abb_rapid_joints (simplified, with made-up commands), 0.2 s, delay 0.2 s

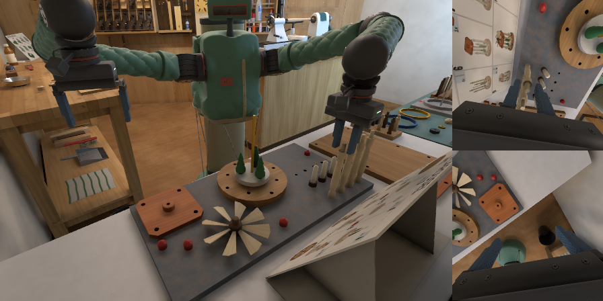R joints 117 58 -100 85 -77 104 -152, 816 -490 1071, 0 0 -100, 0 -100 0, 110. L joints 113 23 -109 73 112 -87 -23, 930 78 983, 0 1 -100, -93 -36 0, 31. Torso joints 472. Camera 1395 -320 1287, -85 18 -50, 22 98 -2
T_ROB_R: MoveAbsJ [116.6,57.6,-99.5,85.0,-77.3,103.8,-152.2], v10, fine, tool0;
T_ROB_R: g_MoveTo 110.0;
T_ROB_L: MoveAbsJ [112.9,22.5,-109.0,72.9,112.4,-87.0,-22.8], v10, fine, tool0;
T_ROB_L: g_MoveTo 30.5;
Set_torso [471.7];

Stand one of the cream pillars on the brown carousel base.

T_ROB_L: g_MoveTo 0.0;
